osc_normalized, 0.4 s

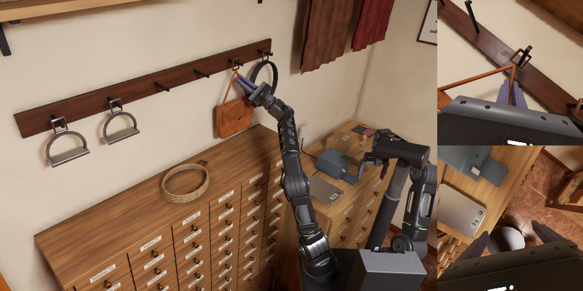R 549 -198 1068, 0 0 -100, 0 -100 0, 110. L 507 533 1636, 42 79 45, 63 -61 48, 9. Camera -914 543 2225, 83 5 -56, 5 -100 0

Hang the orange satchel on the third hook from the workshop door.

[0.000, 0.000, 0.000, 0.000, 0.000, 0.000, -1.00, -0.173, -0.155, 0.034, 0.000, 0.000, 0.000, 0.99]
